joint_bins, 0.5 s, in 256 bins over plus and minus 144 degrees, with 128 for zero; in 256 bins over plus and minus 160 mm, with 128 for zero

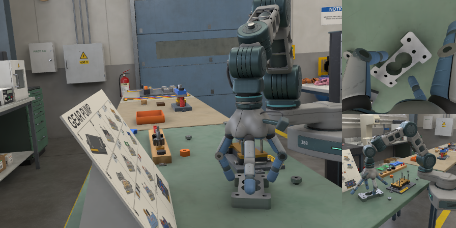R joints 28 -54 29 96 0 56 75, 577 105 900, -1 -1 -100, 65 -76 0, 72, tips 0 -46 158, 124 0 138, 0 45 158, -124 0 138. Torso joints 570. Base. Camera 1162 625 1177, -57 -81 -16, -81 58 -6

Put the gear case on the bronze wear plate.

128 128 130 129 128 124 129 115 128 128 128 128 128 128 128 128 128 128 128 128 128 128 128 128
